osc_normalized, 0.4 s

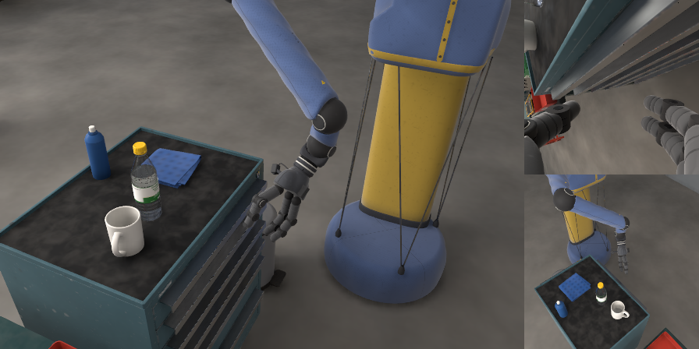R 884 -247 84, 63 -34 -70, -61 34 -72, 83, tips 0 -54 177, 15 52 178, -15 52 178. Camera 1746 126 922, -75 -33 -58, -41 91 2

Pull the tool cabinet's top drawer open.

[0.055, -0.048, -0.052, -0.022, 0.022, 0.026, -0.09, 0.000, 0.000, 0.000, 0.000, 0.000, 0.000, 0.000, 0.000, 0.000]
